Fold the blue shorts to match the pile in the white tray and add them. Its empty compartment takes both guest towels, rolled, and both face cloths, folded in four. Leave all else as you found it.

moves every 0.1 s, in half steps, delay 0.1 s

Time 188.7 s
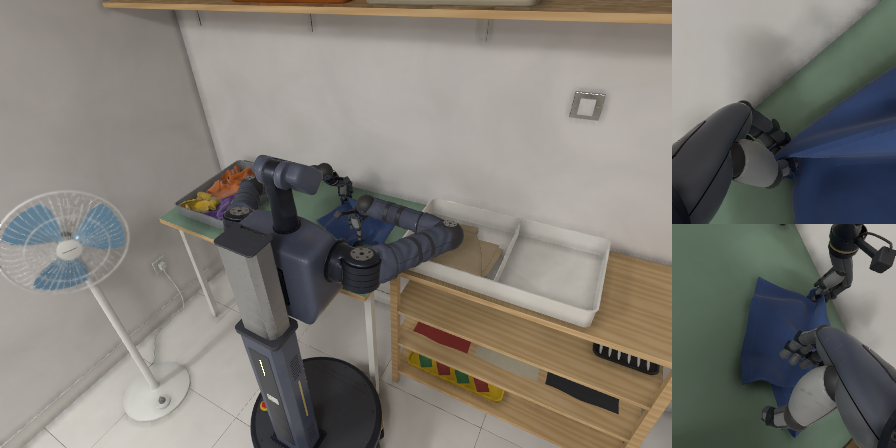C537 R494762580500600502472498596065t514507624i521586625m504586626r487587621l473589609e565715507 L485772653503600498440500420004t517463624i521443626m504445626r487450622l473449609e395717604

R497500502500496500500t501503500i500498500m500499500r500497500l500497500
R489502509500492500500t501511500i500494500m500497500
R482506516501488502500t501504500i500498500m500499500
R476510522503484501500t500512499i500494500m500495499
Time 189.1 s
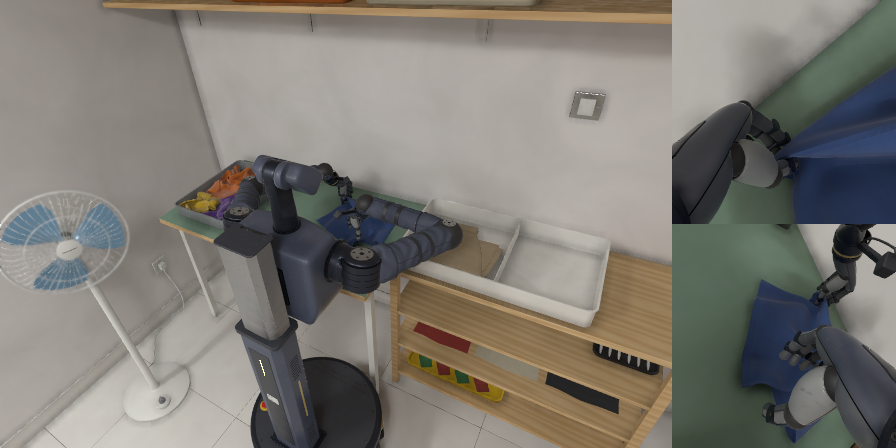C537 R492763582499600502467498594055t515514624i521582625m504584626r487584621l473586609e564715508 L485772653503600498440500420004t517463624i521443626m504445626r487450622l473449609e395717604

R476514522503480501500t500496500i500501500m500499500
R477516519503478501500
R483516518504480502500
R484518515502480503500
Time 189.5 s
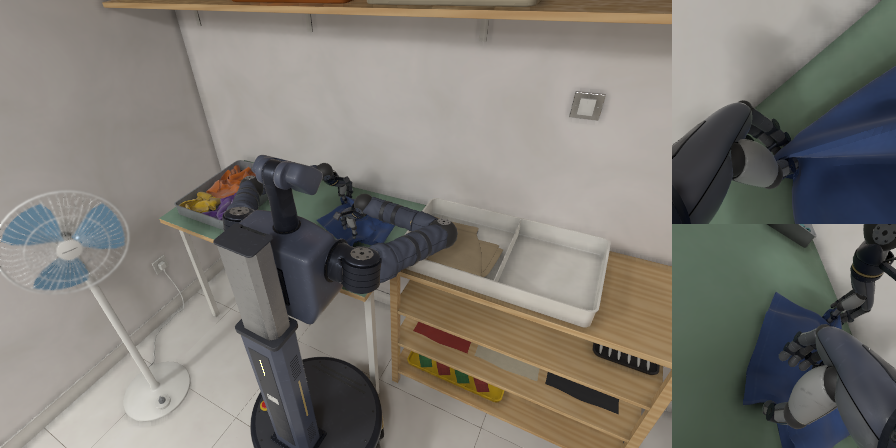C537 R487766587498600504453496588057t515511624i521583625m504583625r487584621l473586609e561717512 L485772653503600498440500420004t517463624i521443626m504445626r487450622l473449609e395717604

R486520511501482502500
R490522506503486501500
R492526505503492501500
R493530504500496500500
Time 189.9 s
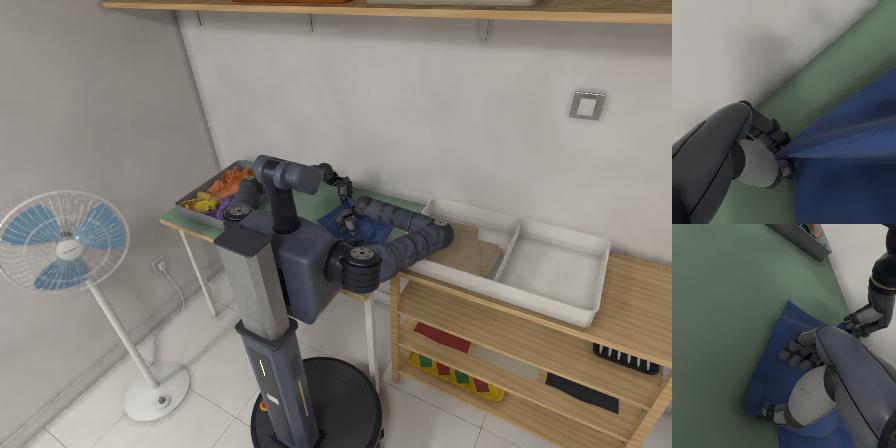C537 R484771589497600505444495583058t515510624i521583625m504583626r487584621l473586609e559720513 L485772653503600498440500420004t517463624i521443626m504445626r487450622l473449609e395717604

R497528502
R498522501
R500514500e498500501
hold
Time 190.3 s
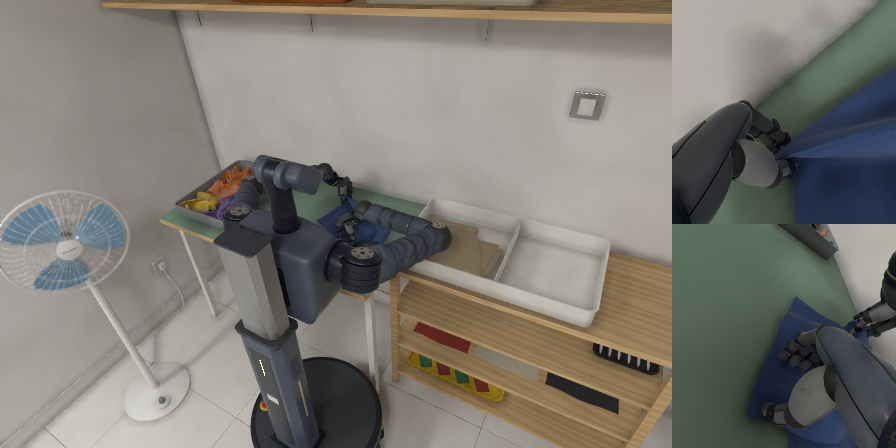C537 R484776589497600504443495582058t515510624i521583625m504583626r487584621l473586609e558722513 L485772653503600498440500420004t517463624i521443626m504445626r487450622l473449609e395717604

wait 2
R500500500
R500502500
R500504500
R500506500
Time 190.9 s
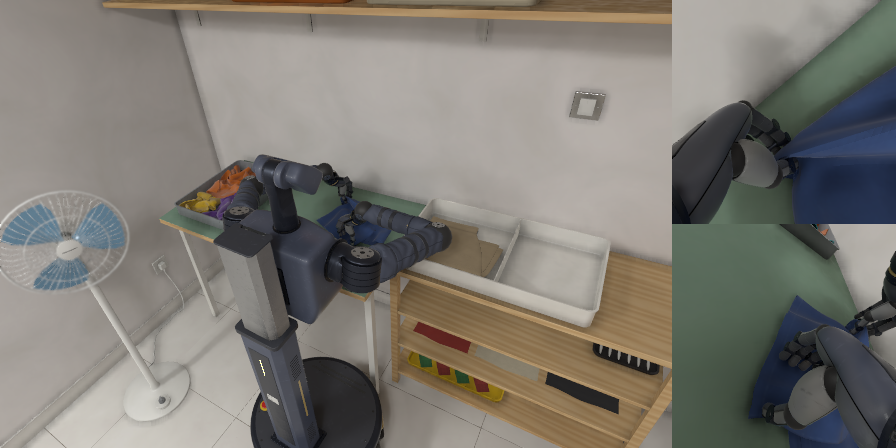C537 R484776589497600504443495582058t515510624i521583625m504583626r487584621l473586609e558721514 L485772653503600498440500420004t517463624i521443626m504445626r487450622l473449609e395717604

R500506500
hold
hold
R500502500
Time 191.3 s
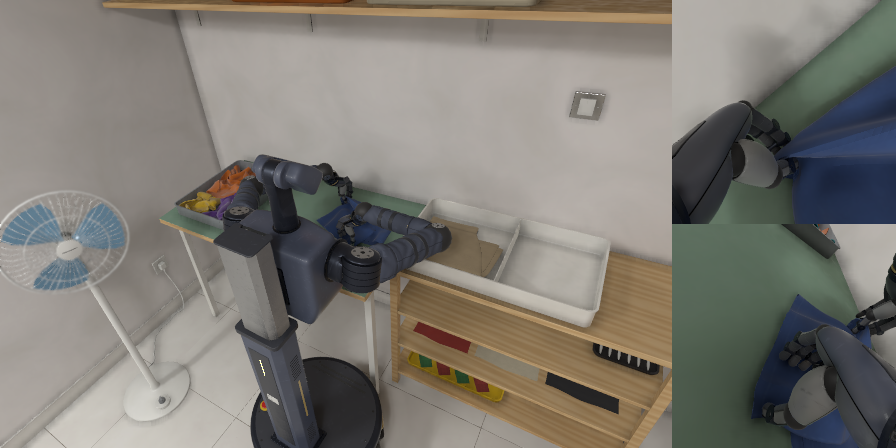C537 R484777589497600504443495582058t515510624i521583625m504583625r487584621l473586609e558722513 L485772653503600498440500420004t517463624i521443626m504445626r487450622l473449609e395717604

R500504500
R500504500
R500504500
Rm500501500
R500504500
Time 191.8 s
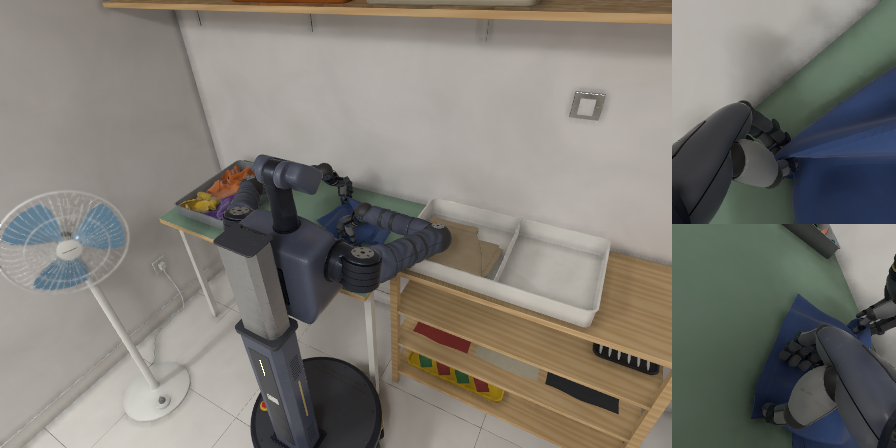C537 R484778589497600505443495582059t515510624i521583625m504583625r487584621l473586609e558722513 L485772653503600498440500420004t517463624i521443626m504445626r487450622l473449609e395717604

hold
R500504500
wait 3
R499504498501500502500
R501506497504500502500t499501500
R502506499504500502500
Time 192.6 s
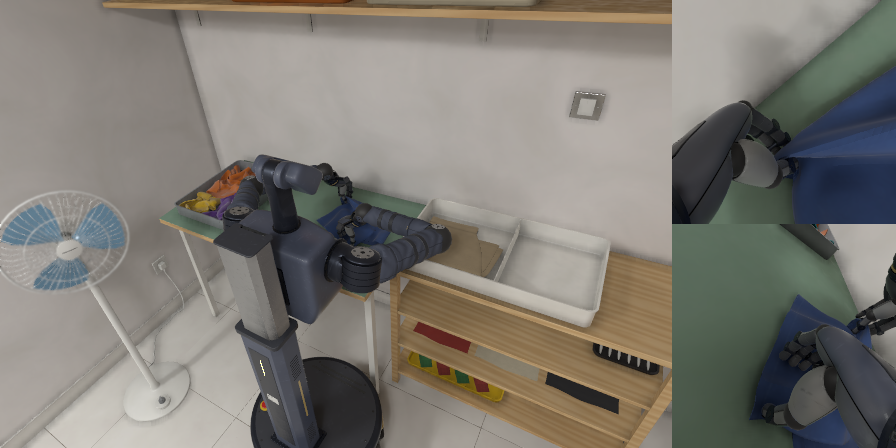C537 R484778589496600506443493582059t515510624i521583625m504583625r487584621l473586609e558723513 L485772653503600498440500420004t517463624i521443626m504445626r487450622l473449609e395717604

Rm501501501
R500506500t500501500
hold
hold
Rm500501500
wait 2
Rt500509500i500492500m500492500r500492500l500492500
R498504504t500513500i500488500m500488500r500488500l500488500
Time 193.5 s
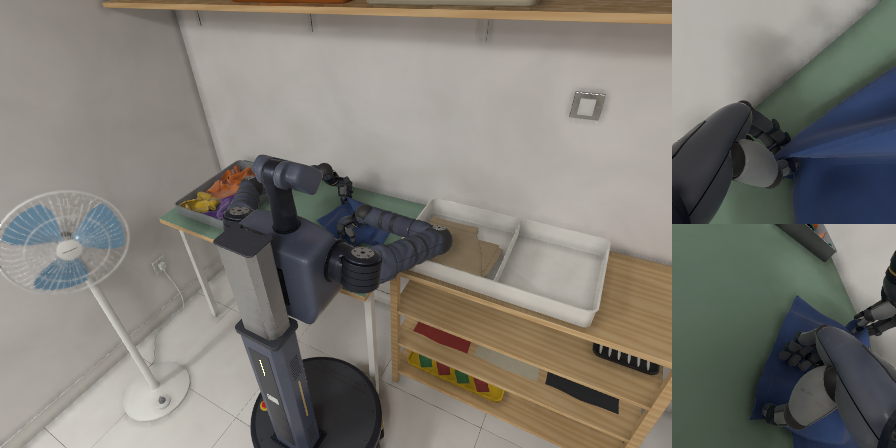C537 R484778589496600507443492582059t515510624i521583625m504584625r487584621l473586609e559723512 L485772653503600498440500420004t517463624i521443626m504445626r487450622l473449609e395717604

R497504507i500488500m500488500r500488500l500489500
R497504507t501498500i500488500m500488500r500488500l500489500
R497504507t501500500i500495500m499494500r500494500l500495500
R497504507t501516497i500493498m500496498r500495500l500495500
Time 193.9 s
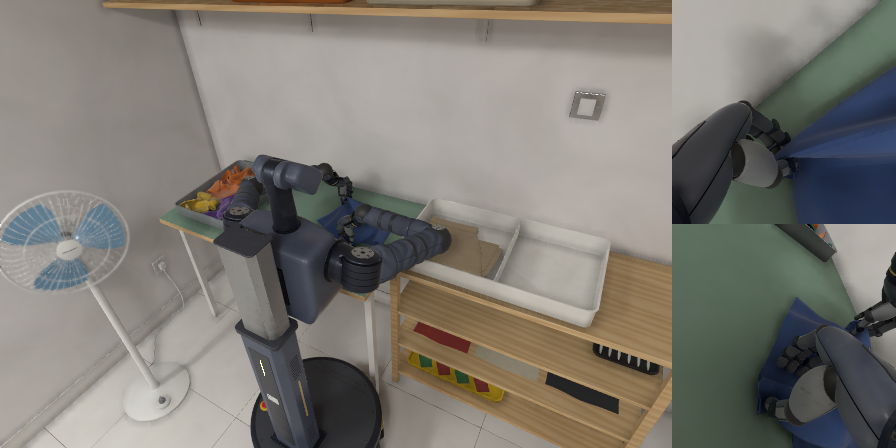C537 R483778590496600507443492582039t514516625i521569626m505572626r487571622l472572609e558723513 L485772653503600498440500420004t517463624i521443626m504445626r487450622l473449609e395717604

R498504504t503534491i499487495m500494497r500497500
R498502504t504544484i499482493m500491496r500497500l500497500
R497502507t504531487i499484494m500490497r500496500l500496500
R497502507t502519492i500487496m500491498r500494500l500494500
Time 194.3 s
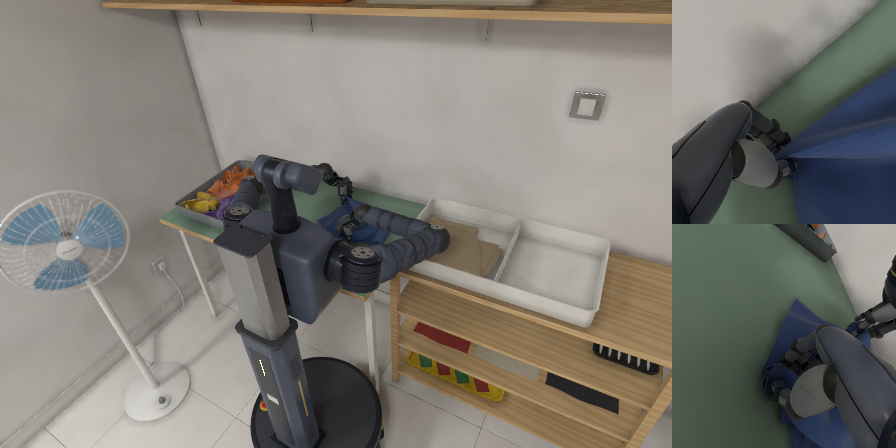C537 R482778591496600507443492582004t516542618i520557622m504564623r487565622l472567609e557724514 L485772653503600498440500420004t517463624i521443626m504445626r487450622l473449609e395717604

R496500505t503518492i500485495r500494500l500494500
R498500504t502516493i500484495m500495500r500495500l500495500
R498502504t501513495i499486496r500495500l500495500
R496504505t500507498i498489497m500497501r500495500l500496500
